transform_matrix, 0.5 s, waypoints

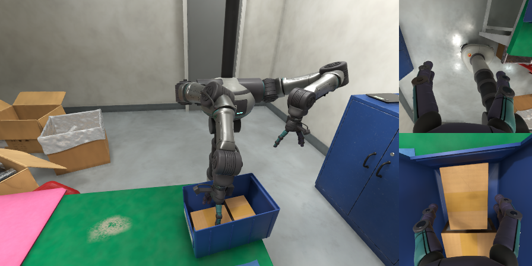R 451 -146 854, 8 -20 -98, -99 -14 -5, 79, tips 0 -46 96, 8 45 97, -8 45 97. L 270 170 951, 0 0 -100, 0 -100 0, 83, tips 0 50 96, 8 -49 97, -8 -49 97. Camera 808 -233 1322, -86 12 -49, 13 99 1
right matrix: 0.130 -0.988 0.080 0.451 -0.970 -0.144 -0.198 -0.146 0.207 -0.052 -0.977 0.854; gripper: 0.079; thumb: 0.000 -0.046 0.096; index: 0.008 0.045 0.097; middle: -0.008 0.045 0.097
left matrix: 1.000 0.000 -0.001 0.270 0.000 -1.000 0.000 0.170 -0.001 0.000 -1.000 0.951; gripper: 0.083; thumb: 0.000 0.050 0.096; index: 0.008 -0.049 0.097; middle: -0.008 -0.049 0.097

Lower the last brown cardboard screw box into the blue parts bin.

right matrix: 0.132 -0.988 0.079 0.434 -0.969 -0.145 -0.199 -0.147 0.208 -0.050 -0.977 0.959; gripper: 0.083; thumb: 0.000 -0.050 0.096; index: 0.008 0.049 0.097; middle: -0.008 0.049 0.097
